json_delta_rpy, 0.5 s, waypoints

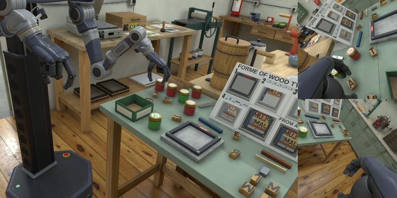R 503 -299 302, 0 0 -100, 94 35 0, 45, tips 15 17 124, 24 76 126, 6 78 125, -10 40 66, -21 39 60. L 526 270 140, 2 2 -100, -94 -35 -3, 46, tips 15 -16 124, 24 -76 126, 6 -78 125, -10 -40 66, -21 -39 60. Base. Camera 1062 -735 615, -44 77 -46, 84 53 10

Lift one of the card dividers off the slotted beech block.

{"right": {"position": {"x": 0.0, "y": 0.2, "z": 0.1}, "grip": 0.26, "thumb": {"thumb_x": 0.0, "thumb_y": 10.8, "thumb_z": 0.1}, "index": {"index_x": 0.0, "index_y": -9.2, "index_z": 0.0}, "middle": {"middle_x": 0.0, "middle_y": -11.6, "middle_z": 0.1}, "ring": {"ring_x": -0.1, "ring_y": 0.1, "ring_z": -0.1}, "little": {"little_x": 0.8, "little_y": 0.2, "little_z": -0.2}}, "left": {"position": {"x": -6.2, "y": 79.6, "z": -7.0}, "rotation": {"roll": 0.7, "pitch": -1.6, "yaw": 16.4}, "grip": 0.27, "thumb": {"thumb_x": 0.0, "thumb_y": -11.0, "thumb_z": 0.1}, "index": {"index_x": 0.0, "index_y": 9.2, "index_z": 0.0}, "middle": {"middle_x": 0.0, "middle_y": 11.5, "middle_z": 0.1}, "ring": {"ring_x": -0.1, "ring_y": -0.1, "ring_z": -0.1}, "little": {"little_x": 0.8, "little_y": -0.2, "little_z": -0.2}}, "base": {"forward": -0.1, "left": 0.2, "turn_left": 0.0}}
